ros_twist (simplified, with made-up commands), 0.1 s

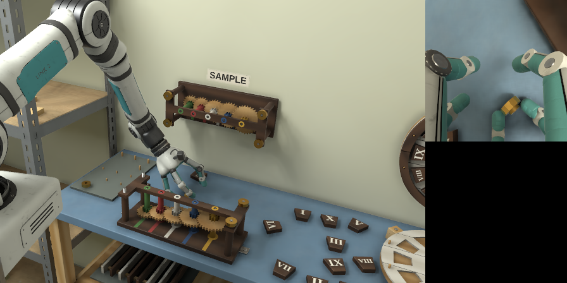R 578 -300 43, -12 -67 -73, 12 73 -68, 72, tips 0 -43 147, 41 -13 147, 19 41 147, -22 37 147, -41 -13 147. Base. Camera -422 -462 688, 90 10 -43, 14 -99 6

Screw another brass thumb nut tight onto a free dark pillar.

twist: {linear: {x: 0.000, y: -0.016, z: -0.019}, angular: {x: 0.68, y: -0.11, z: 0.00}}
gripper: {position: 0.070}
thumb: {thumb_x: 0.000, thumb_y: 0.000, thumb_z: 0.000}
index: {index_x: 0.000, index_y: 0.000, index_z: 0.000}
middle: {middle_x: 0.011, middle_y: -0.007, middle_z: -0.002}
ring: {ring_x: 0.000, ring_y: 0.000, ring_z: 0.000}
little: {little_x: 0.000, little_y: 0.000, little_z: 0.000}
cmd_vel: {linear: {x: 0.000, y: 0.000}, angular: {z: 0.00}}
